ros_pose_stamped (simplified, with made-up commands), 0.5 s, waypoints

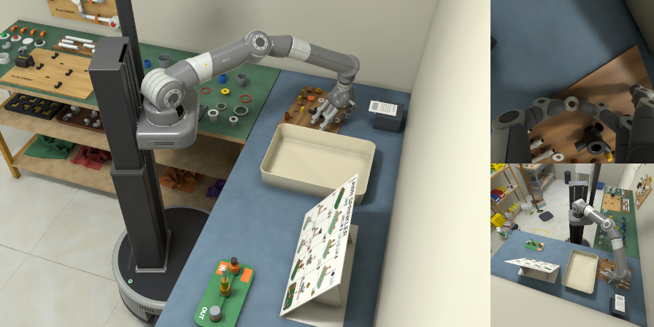R 742 272 26, -3 -1 -100, -89 -45 3, 20, tips 0 -24 158, 30 107 170, 0 20 160, -30 108 169. Base. Camera 337 -1371 1413, 0 70 -71, 100 -1 0
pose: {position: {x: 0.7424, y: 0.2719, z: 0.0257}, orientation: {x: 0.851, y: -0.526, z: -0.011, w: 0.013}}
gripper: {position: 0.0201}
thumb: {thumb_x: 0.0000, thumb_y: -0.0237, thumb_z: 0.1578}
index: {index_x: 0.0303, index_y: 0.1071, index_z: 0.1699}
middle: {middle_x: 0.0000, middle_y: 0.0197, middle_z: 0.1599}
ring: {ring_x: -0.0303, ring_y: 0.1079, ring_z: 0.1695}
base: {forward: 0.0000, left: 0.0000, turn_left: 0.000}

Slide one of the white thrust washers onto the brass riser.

pose: {position: {x: 0.7425, y: 0.2711, z: 0.0395}, orientation: {x: 0.851, y: -0.525, z: -0.011, w: 0.014}}
gripper: {position: 0.0053}
thumb: {thumb_x: 0.0000, thumb_y: -0.0206, thumb_z: 0.1569}
index: {index_x: 0.0303, index_y: 0.1001, index_z: 0.1739}
middle: {middle_x: 0.0000, middle_y: 0.0154, middle_z: 0.1575}
ring: {ring_x: -0.0303, ring_y: 0.0994, ring_z: 0.1738}
